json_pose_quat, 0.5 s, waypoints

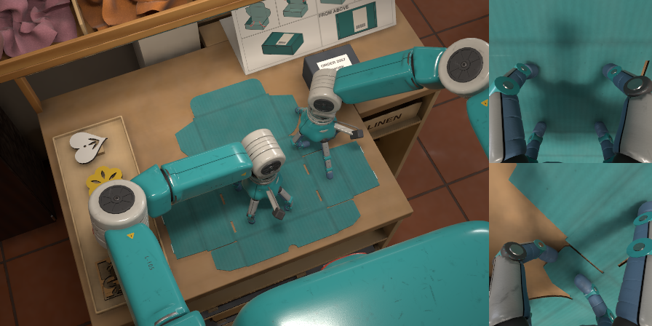R 502 -108 3, 0 5 -100, -2 100 5, 31, tips 0 -28 113, 93 0 111, 0 16 109, -92 0 112. L 409 51 14, 0 -1 -100, -73 68 -1, 103, tips 0 58 123, 58 0 123, 0 -58 123, -58 0 123. Base. Camera -56 225 1168, 43 -13 -89, -33 -94 -2
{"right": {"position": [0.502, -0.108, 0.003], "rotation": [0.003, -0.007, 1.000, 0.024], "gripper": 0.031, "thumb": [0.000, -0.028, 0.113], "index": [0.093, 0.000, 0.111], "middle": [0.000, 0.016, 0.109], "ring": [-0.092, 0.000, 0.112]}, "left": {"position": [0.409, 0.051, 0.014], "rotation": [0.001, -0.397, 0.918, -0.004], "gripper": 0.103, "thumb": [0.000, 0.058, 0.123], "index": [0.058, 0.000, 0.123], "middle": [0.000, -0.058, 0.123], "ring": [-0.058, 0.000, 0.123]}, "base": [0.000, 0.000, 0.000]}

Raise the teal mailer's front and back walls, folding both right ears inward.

{"right": {"position": [0.501, -0.103, 0.013], "rotation": [-0.001, -0.005, 0.997, 0.082], "gripper": 0.019, "thumb": [0.000, -0.016, 0.109], "index": [0.097, 0.000, 0.108], "middle": [0.000, 0.021, 0.111], "ring": [-0.096, 0.000, 0.109]}, "left": {"position": [0.409, 0.052, 0.004], "rotation": [0.000, -0.398, 0.917, -0.002], "thumb": [0.000, 0.059, 0.124], "index": [0.058, 0.000, 0.124], "middle": [0.000, -0.059, 0.123], "ring": [-0.054, 0.000, 0.125]}}
